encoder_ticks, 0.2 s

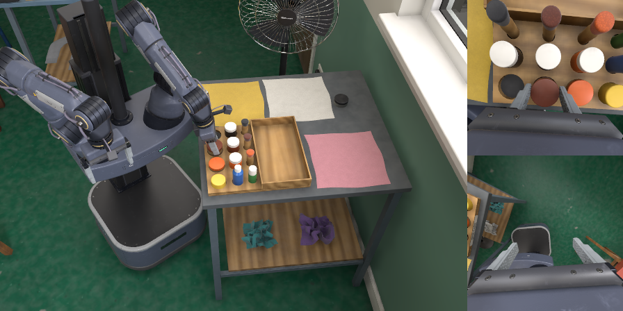R joints -11 7 7 91 -20 88 20, 396 -205 216, 0 0 -100, 0 -100 0, 110. L joints -81 41 -78 121 11 45 58, 374 172 45, 13 21 -97, 85 -52 0, 55. Torso joints 381. Base. Camera 1276 -413 1238, -52 39 -76, 60 80 -1
1927,2129,2130,3087,1821,3052,2272,110,1128,2519,1159,3425,2172,2562,2703,55,381,0,0,2048

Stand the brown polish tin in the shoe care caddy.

1927,2129,2130,3087,1821,3052,2272,110,1137,2518,1165,3429,2175,2553,2700,50,381,0,0,2048
